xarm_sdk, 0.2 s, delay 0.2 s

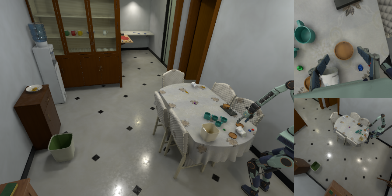R 456 136 838, 20 -4 -98, -23 -97 -1, 108. Base. Camera -237 1845 2031, 73 -41 -55, -45 -89 6
arm.set_servo_cartesian([456.3, 136.2, 837.6, -179.7, -12.1, -13.5])
arm.set_gripper_position(664)
base.move(0.0, 0.0, 0.0)

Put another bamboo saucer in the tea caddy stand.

arm.set_servo_cartesian([456.9, 135.8, 829.9, -179.6, -12.1, -13.4])
base.move(-0.2, 0.2, 0.0)
